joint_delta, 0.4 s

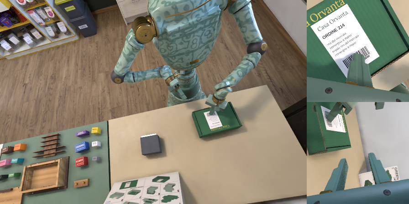R joints 13 54 -78 135 -33 -78 28, 328 -151 195, 93 23 -28, 30 -3 95, 40. L joints 52 15 -80 86 67 -76 39, 448 -20 90, 23 -29 -93, -79 -61 0, 0. Torso joints 485. Base. Camera 691 -310 1061, -43 -3 -90, 33 93 -19

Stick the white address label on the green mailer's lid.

R499499500500500499499500 L512513505528520476514500 B500500500
